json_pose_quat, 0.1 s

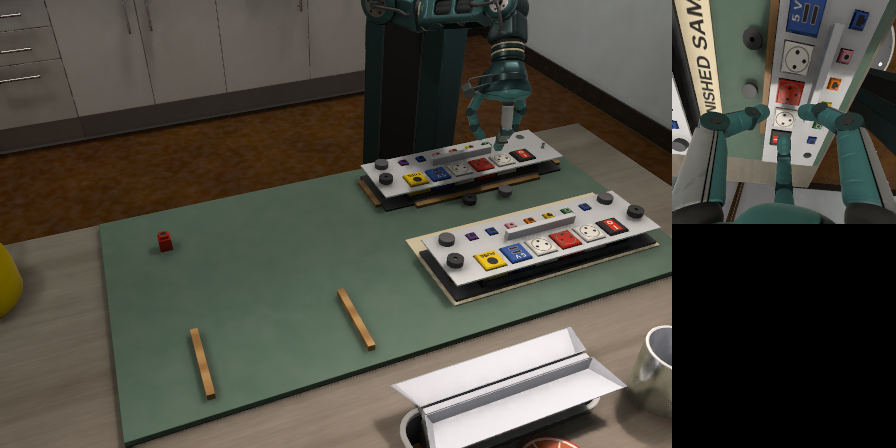R 120 358 865, -1 -1 -100, -76 -65 1, 40, tips 0 -28 152, 24 14 153, -24 14 152. Base. Camera 1134 798 1457, -61 -51 -61, -64 77 -1
{"arm": {"position": [0.120, 0.358, 0.865], "rotation": [0.004, 0.909, -0.418, -0.001], "gripper": 0.040, "thumb": [0.000, -0.028, 0.152], "index": [0.024, 0.014, 0.153], "middle": [-0.024, 0.014, 0.152]}, "base": [0.000, 0.000, 0.000]}

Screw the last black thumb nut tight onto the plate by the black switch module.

{"arm": {"position": [0.181, 0.366, 0.854], "rotation": [0.000, 0.932, -0.362, 0.001], "thumb": [0.000, -0.028, 0.153], "index": [0.024, 0.014, 0.152]}}
